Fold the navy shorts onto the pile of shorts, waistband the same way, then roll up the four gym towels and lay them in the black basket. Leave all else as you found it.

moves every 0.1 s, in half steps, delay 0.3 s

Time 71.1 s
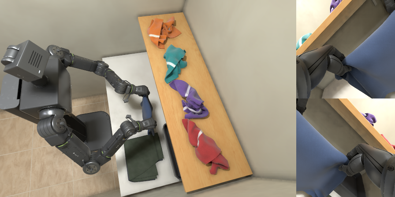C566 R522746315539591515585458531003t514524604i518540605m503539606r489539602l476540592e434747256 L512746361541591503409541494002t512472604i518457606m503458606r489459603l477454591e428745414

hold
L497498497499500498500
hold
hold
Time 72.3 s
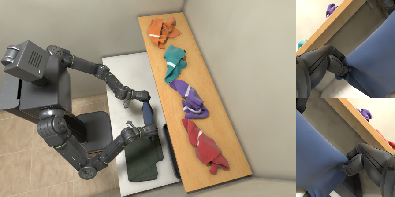C566 R523746307540591515585458531003t514524604i518540605m503539606r489539602l476540592e431744250 L513746354542591503410542494002t512472604i518457606m503458606r489459603l477454591e430744407

hold
hold
hold
hold
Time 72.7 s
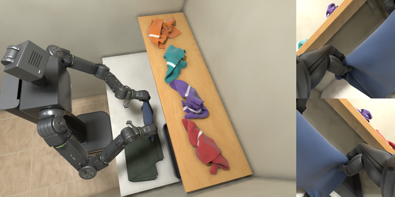C566 R523746307540591515585458531003t514524604i518540605m503539606r489539602l476540592e431745250 L513746354542591503410542494002t512472604i518457606m503458606r489459603l477454591e430744407

hold
hold
hold
hold
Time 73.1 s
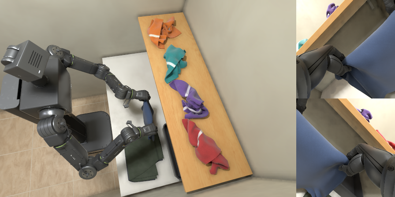C566 R523746307540591515585458531003t514524604i518540605m503539606r489539602l476540592e431745250 L513746354542591503410542494002t512472604i518457606m503458606r489459603l477454591e430744408

hold
hold
hold
hold
